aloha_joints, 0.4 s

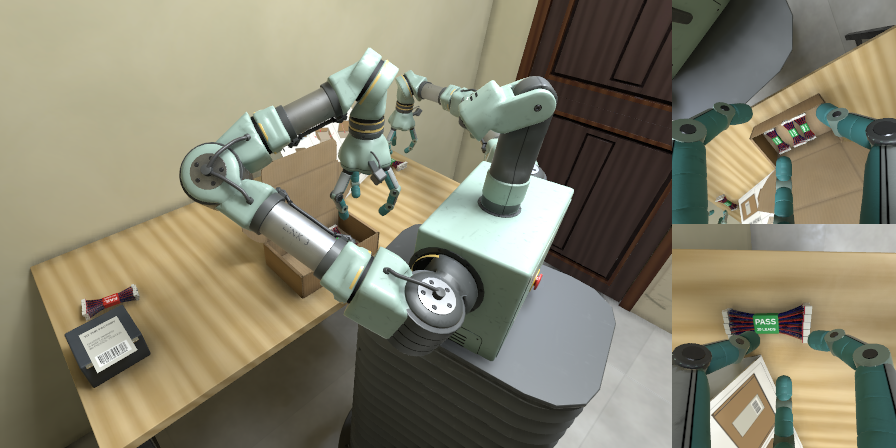R joints 96 60 -100 50 -117 101 -2, 535 -612 85, 7 -3 -100, -76 65 -8, 54, tips 0 -35 147, 30 17 147, -31 18 147. L joints 109 14 -52 124 -105 144 145, 256 59 327, 0 0 -100, 21 98 0, 69, tips 0 43 146, 37 -21 146, -37 -21 146. Torso joints 286. Base. Camera -79 595 773, 47 -63 -62, -80 -60 1
[1.908, 0.248, -0.913, 2.162, -1.838, 2.511, 2.536, 0.49, 0.000, 0.043, 0.146, 0.037, -0.021, 0.146, -0.037, -0.021, 0.146, 1.679, 1.052, -1.739, 0.865, -2.047, 1.764, -0.029, 0.38, 0.000, -0.035, 0.147, 0.030, 0.017, 0.147, -0.031, 0.018, 0.147, 0.286, 0.000, 0.000, 0.000]

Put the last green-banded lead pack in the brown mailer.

[1.908, 0.247, -0.911, 2.163, -1.837, 2.512, 2.539, 0.49, 0.000, 0.043, 0.146, 0.037, -0.022, 0.146, -0.037, -0.021, 0.146, 1.614, 0.929, -1.694, 0.504, -1.955, 1.698, -0.273, 0.38, 0.000, -0.035, 0.147, 0.031, 0.017, 0.146, -0.030, 0.018, 0.146, 0.286, 0.000, 0.000, 0.000]
